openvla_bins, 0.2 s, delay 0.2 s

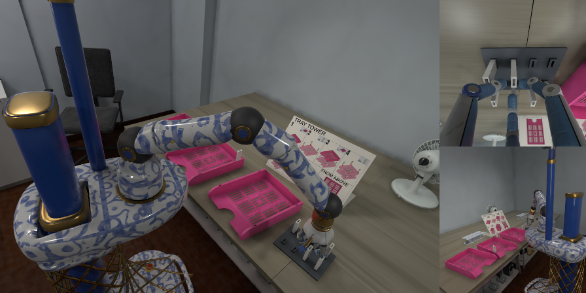R 325 343 869, 10 71 69, -22 -67 71, 25, tips 0 -21 147, 18 11 147, -18 10 146. Base. Camera 822, 10 -82 -56

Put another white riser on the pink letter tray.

128 130 129 128 128 128 20 128 130 128 125 127 128 134 125 127 128 128 128
